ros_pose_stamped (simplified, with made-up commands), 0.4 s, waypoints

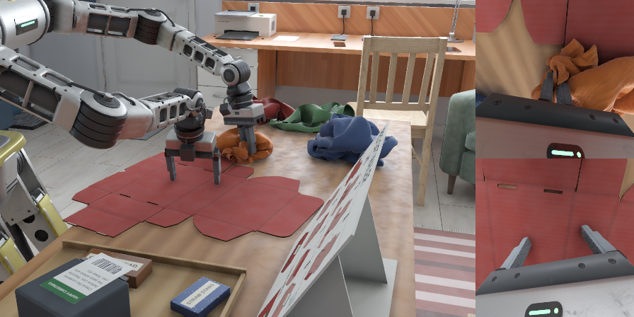R 451 66 17, 4 26 -97, 99 -17 0, 100. L 584 233 31, 19 -8 -98, -74 64 -19, 9. Base. Camera 579 -1168 534, -2 93 -35, 100 2 1
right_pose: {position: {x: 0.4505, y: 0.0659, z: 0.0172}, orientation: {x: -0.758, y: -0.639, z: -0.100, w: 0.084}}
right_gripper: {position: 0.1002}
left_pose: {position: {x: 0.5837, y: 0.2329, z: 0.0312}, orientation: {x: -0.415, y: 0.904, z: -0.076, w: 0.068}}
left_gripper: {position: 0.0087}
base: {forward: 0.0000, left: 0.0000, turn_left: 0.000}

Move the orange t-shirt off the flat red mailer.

right_pose: {position: {x: 0.4509, y: 0.0657, z: 0.0162}, orientation: {x: -0.714, y: -0.687, z: -0.094, w: 0.091}}
left_pose: {position: {x: 0.5586, y: 0.2512, z: 0.0266}, orientation: {x: -0.417, y: 0.904, z: -0.070, w: 0.064}}
left_gripper: {position: 0.0062}
